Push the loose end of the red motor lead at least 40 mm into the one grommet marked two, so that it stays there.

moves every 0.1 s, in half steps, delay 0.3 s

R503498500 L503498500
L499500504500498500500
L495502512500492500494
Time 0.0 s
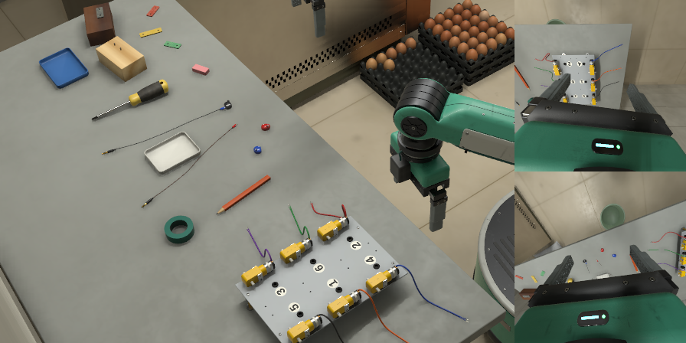C547 R495779619499600500537500407110e544737699 L534779487500600500537500407110e621736456

L486506522500484500500
L478510531500478500494
L472514542500472500500
L467518548500466500494
L464518551499462502500
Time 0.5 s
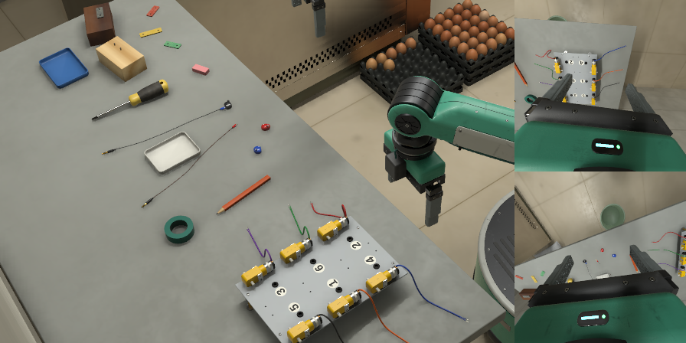C547 R495779619499600500537500407110e544737699 L532780491500600500545500411098e619737457

L465518549499462502494
L467520548502462501500
L468522546502462501494
L469522545499462502500
L471520543499462502493
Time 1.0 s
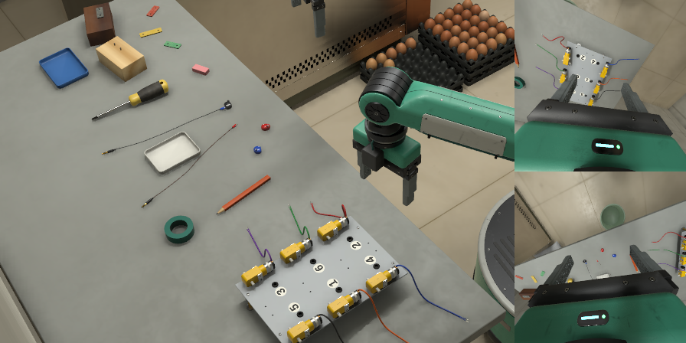C547 R495779619500600500537500407110e544737699 L522785503500600500571500430086e609737466

L471522543502462501500
L472524542502462501494
L473524537499462502500e468506543
L474524536499462502494
L477522536502462501500
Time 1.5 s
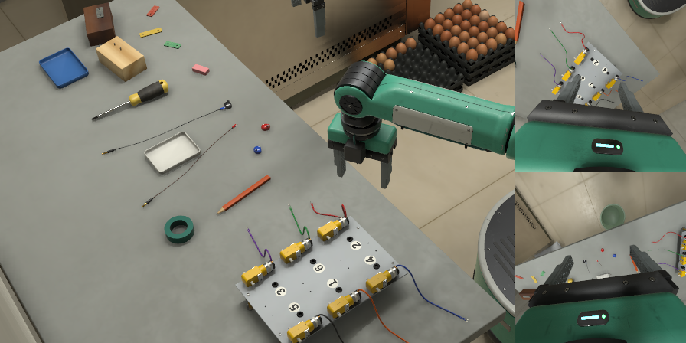C547 R495779619499600500537500407110e544737699 L513792515500600500591500460067e599740476

L478524534502462501494
L478526531499462502500
L479526530499462502494
L481526528500464500500
L481528528500462500494
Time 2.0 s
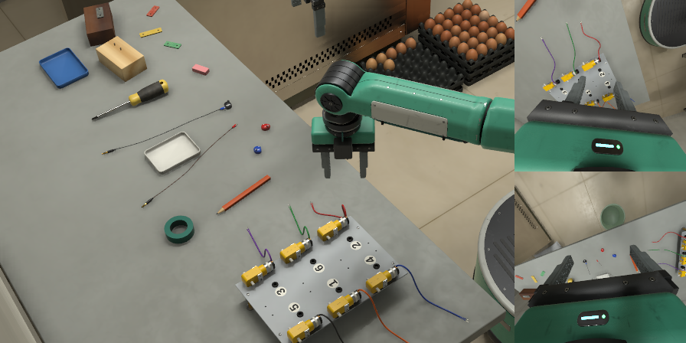C547 R495779619499600500537500407110e544737699 L505799525500600500600500495055e592742486

L482528527502462501500
L483528525500462503494
L486528522499462502500
L487528521500462500493
L487530521502462501500
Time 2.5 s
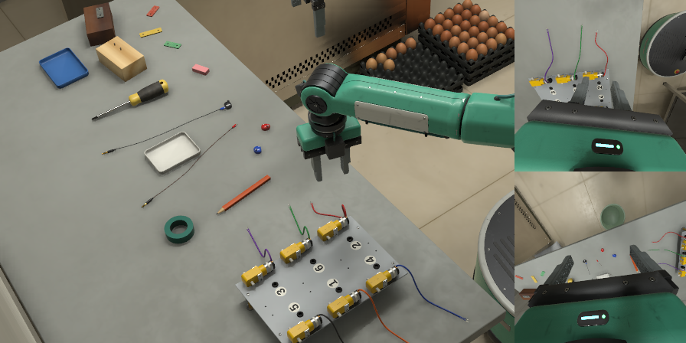C547 R495779619500600500537500407110e544737699 L499807533500600500594500533037e585748497

L489532519500462503500
L491530516499462502500
L493532515500462500500
L491532513500462500500
L492532512500462500500
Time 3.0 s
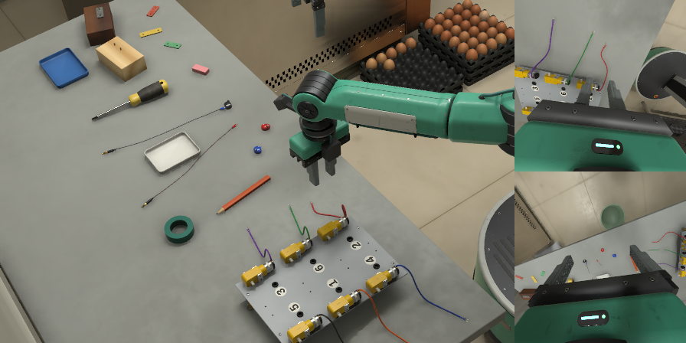C547 R495779619500600500537500407110e544737699 L495815538500600500579500561030e582752503

L495532512499462502500
L496536510499462502500
L496542507502470501500
L496554507502484501500
L498554506499494502500
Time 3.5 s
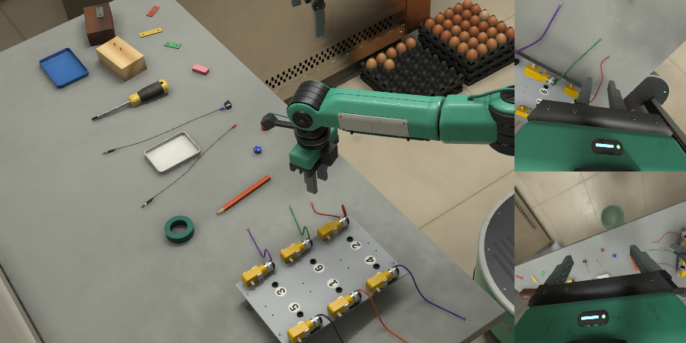C547 R495779619500600500537500407110e544737699 L492825542500600499552500585030e580757510

L502542504499498502500
L503524500
hold
hold
hold
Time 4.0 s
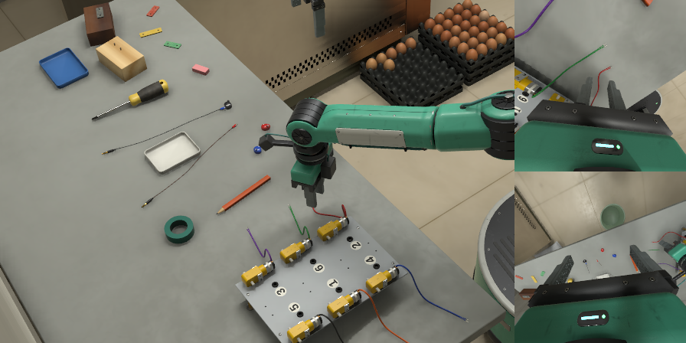C547 R495779619500600500537500407110e544737699 L491838544500600500542501591030e579766516

hold
hold
L506496500
L508494499
L507496498
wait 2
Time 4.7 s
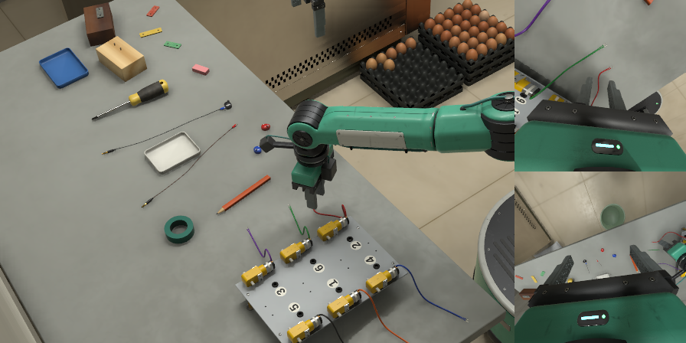C547 R495779619500600500537500407110e544737699 L491838544500600499542501591030e579766516

hold
L503506500
L503514500
L502522501501500498500
L500524500
L502526501
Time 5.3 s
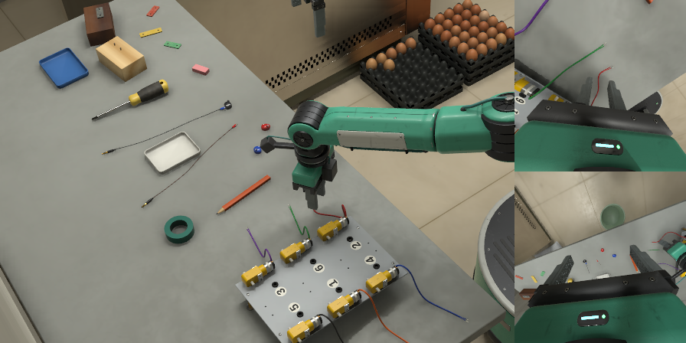C547 R495779619500600500537500407110e544737699 L491839544500600500542501591030e579766515

L503524500
L503522500
L504518498
L504510498
hold
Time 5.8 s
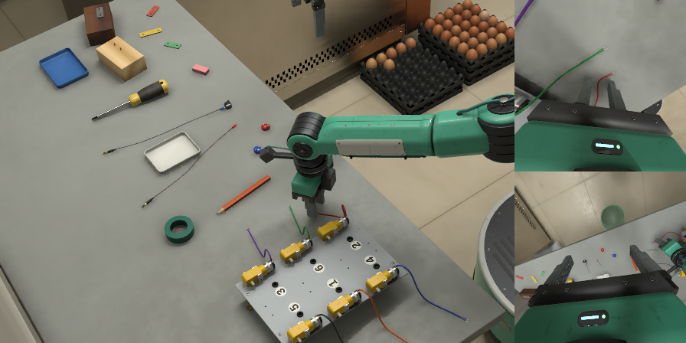C547 R495779619500600500537500407110e544737699 L490846544500600500542500591030e579770519

L504500498502500501470
hold
hold
hold
hold
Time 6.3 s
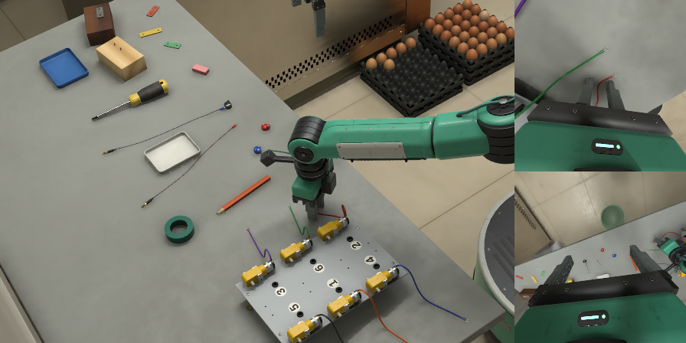C547 R495779619499600500537500407110e544737699 L490848544500600500542500591016e579772520

L506498502500500500500
hold
hold
hold
L503500500500498500513
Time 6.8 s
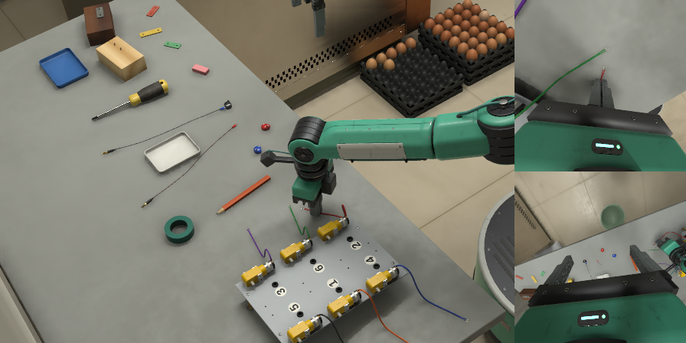C547 R495779619500600500537500407110e544737699 L491848544500600500542500591001e579772520

L503498500500498500522
L504490498502502504500
L510482495503504505507
L522474490503504508500
L536474486505506510500
L543478481505506510500
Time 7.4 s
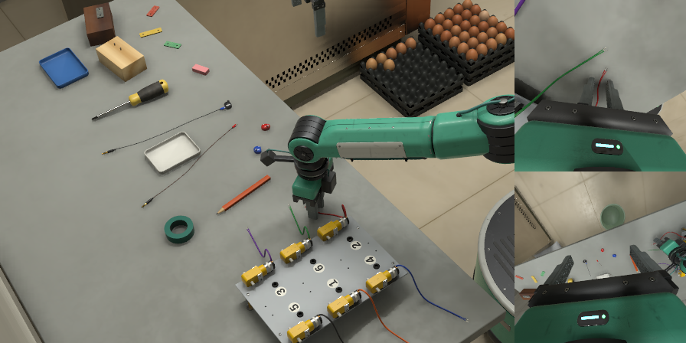C547 R495779620500600500537500407110e544737699 L491848544499600500542500591023e579772519

L544486483505504507500
L536490486e517486456
L528494489502502501500e514488472
L517494496502502501500
hold
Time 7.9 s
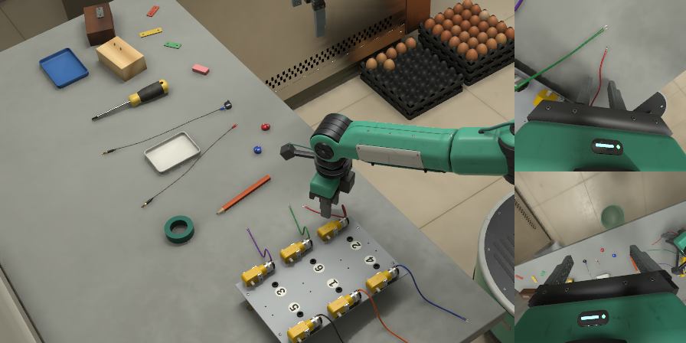C547 R495779619499600500537500407110e544737699 L499842541491600504546500589030e584765498

L504500498
hold
hold
hold
L501502498500498500492
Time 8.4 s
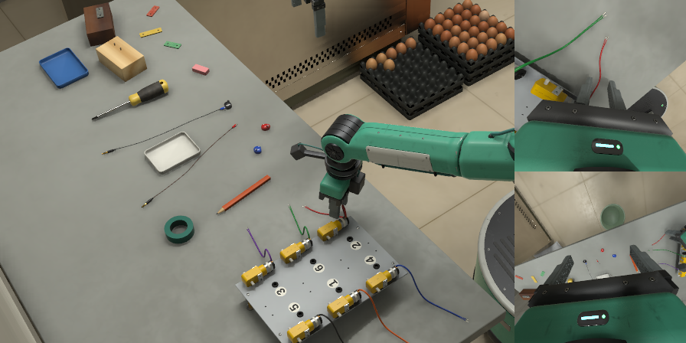C547 R495780619500600500537500407110e544736699 L502842540491599505547500588030e586763494

L500508500500494500482
L499516502500494500500
L499520502500496500500
L499520502
L500516500
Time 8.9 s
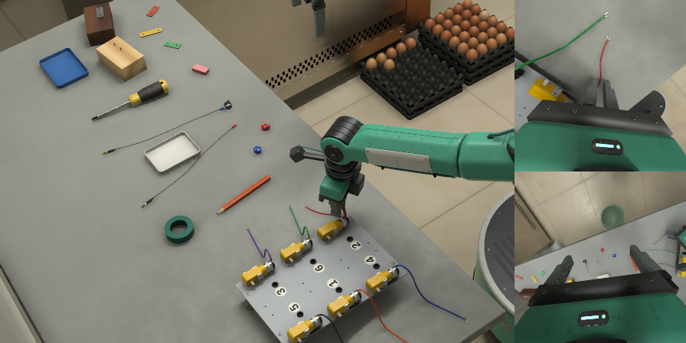C547 R495779619500600500537500407110e544736699 L502843540491599505544500590012e586764494

hold
L503500500
hold
L503498500502500501488
hold
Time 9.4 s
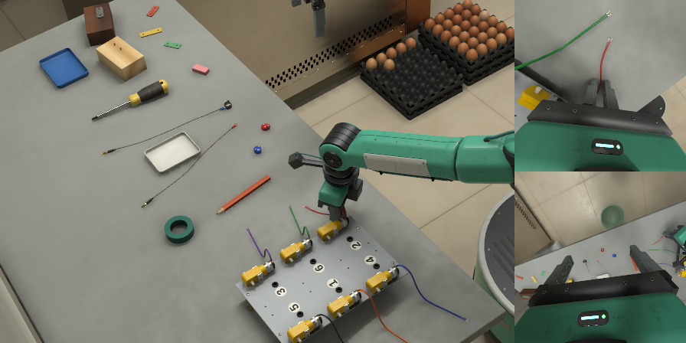C547 R495779619500600500537500407110e544736699 L501848540491599505543500590012e585767496

hold
hold
hold
hold
hold
L504486498498502499500
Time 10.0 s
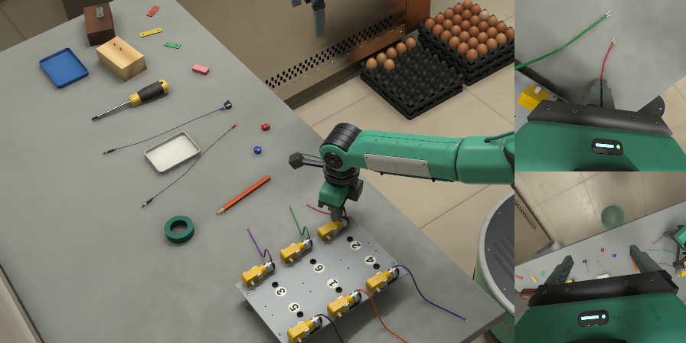C547 R495779619500600500537500407110e544736699 L501848540490599505543500590002e586767496

L505470497497504497500
L508452497495510493500
L515442495494518489500
L522438496492524485500
L525444495489528485500
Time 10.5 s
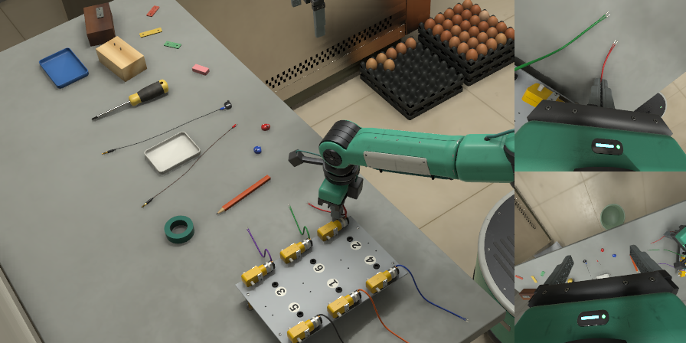C547 R495779619500600500537500407110e544736699 L501845540492600504545500589002e585765496

L525452495487530484500
L526458494485532484500
L526466491483532486500
L526470488483530486500
L523474486482530487500
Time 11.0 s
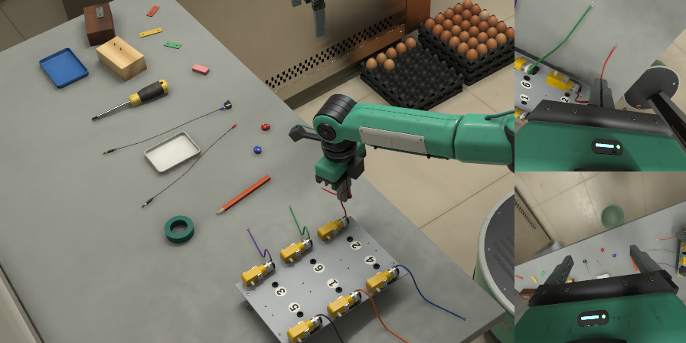C547 R495779619500600500537500407110e544736699 L506831539504600496563501577002e584756497

L522476484481530489500
L522478484481530489500
L520478483479530490500
L519482482480530493500
L515484479480532493500
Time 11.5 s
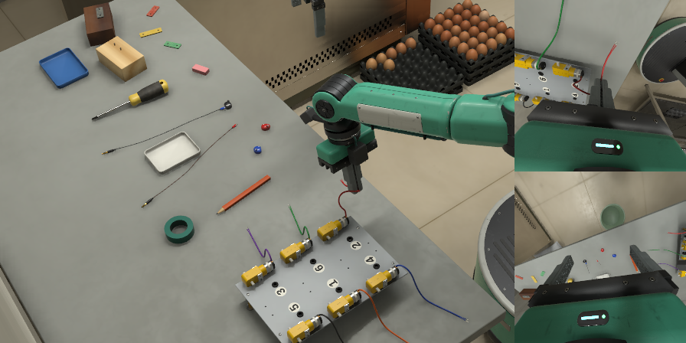C547 R495779619500600500537500407110e544736699 L512823536512597478583502555002e583750501

L511484478481532494500
L511486478480530496500
L510486477479530497500
L507486477479530500500
L504488477479530500500
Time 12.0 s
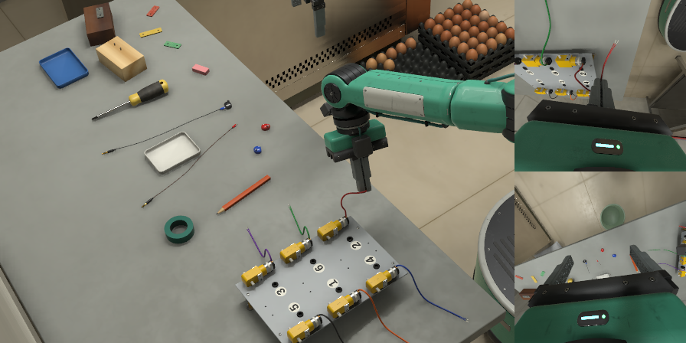C547 R495779619500600500537500407110e544736699 L516819531510590457596503529002e583744502

L501490477480530501500
L500492479479532503500
L497492479480532504500
L494494479480530504500
L491494479481530507500
